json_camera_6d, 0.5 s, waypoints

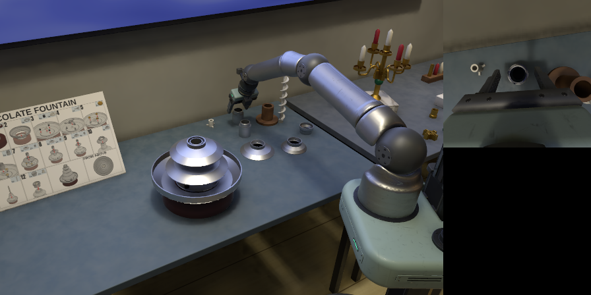R 71 -169 1740, -22 51 83, 90 -24 37, 74. Base. Camera 874, 1 -84 -54
{"arm": {"position": [0.071, -0.169, 1.740], "rotation": [-0.387, -0.829, 0.403, 0.896, -0.236, 0.375], "gripper": 0.074}, "base": [0.000, 0.000, 0.000]}

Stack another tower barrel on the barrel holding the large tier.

{"arm": {"position": [0.070, -0.145, 1.756], "rotation": [-0.388, -0.829, 0.402, 0.896, -0.237, 0.375], "gripper": 0.074}, "base": [0.000, 0.000, 0.000]}
